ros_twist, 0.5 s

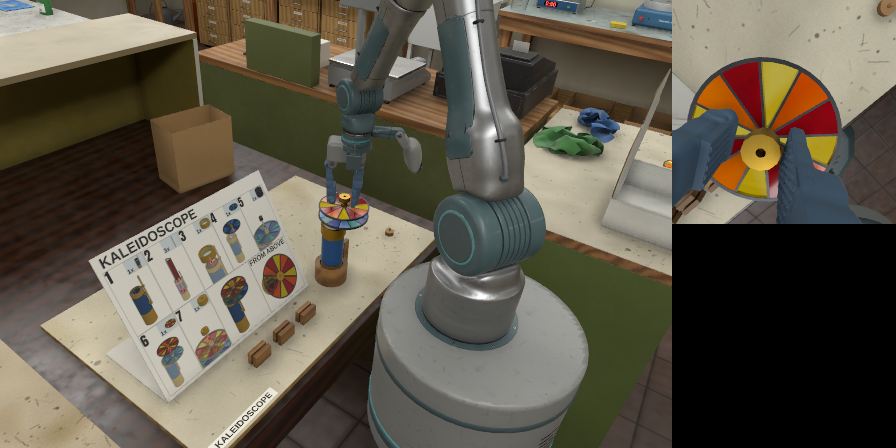R 421 -144 223, 0 1 -100, -79 -61 0, 35. Camera -224 640 849, 54 -62 -57, -73 -68 5

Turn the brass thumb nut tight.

twist: {linear: {x: 0.010, y: 0.001, z: 0.000}, angular: {x: 0.01, y: 0.00, z: 0.51}}
gripper: {position: 0.021}
